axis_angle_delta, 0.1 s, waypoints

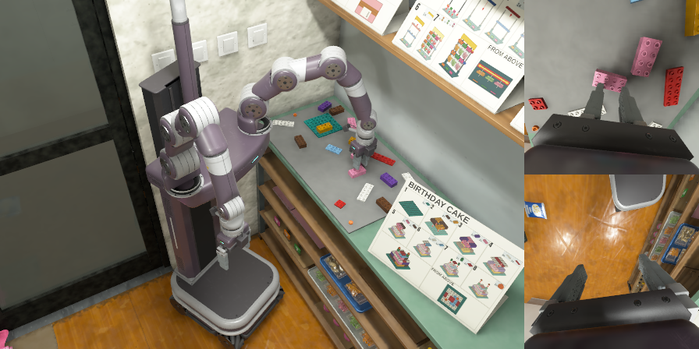R 326 -254 965, 0 0 -100, 0 100 0, 94. L 400 419 885, -1 1 -100, 35 94 1, 29. Base. Camera 977 -924 2231, -44 56 -70, 79 61 -2

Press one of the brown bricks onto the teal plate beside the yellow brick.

right position: -0.1 0.1 0.0; rotation: 0.92 -0.38 -0.06 0.1
left position: 7.3 -4.3 -0.2; rotation: -0.32 -0.58 0.74 0.8
base: 0.0 0.0 0.0
